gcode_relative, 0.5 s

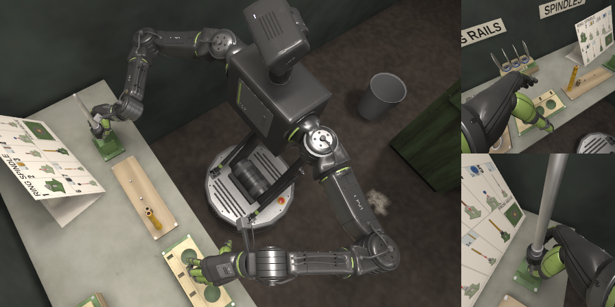R 521 -345 934, 49 3 -87, 10 -100 2, 51, tips 15 14 124, 24 80 125, 7 80 125, -10 40 62, -21 40 57. L 458 268 1089, -8 -43 -90, -98 18 0, 96, tips 15 12 123, 21 -106 124, 4 -106 125, -13 -107 122, -28 -104 102. Base. Camera 513 366 2005, -28 -30 -91, -80 60 5

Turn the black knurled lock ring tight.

T1 G91 G1 X0.2 Y-2.8 Z-1.7 A0.6 B-0.1 C44.4 S51.4
T1 M100 (ring) 0.1 -0.3 4.0
T1 M100 (little) -0.4 0.0 1.1
T2 G91 G1 X-0.6 Y-1.0 Z0.5
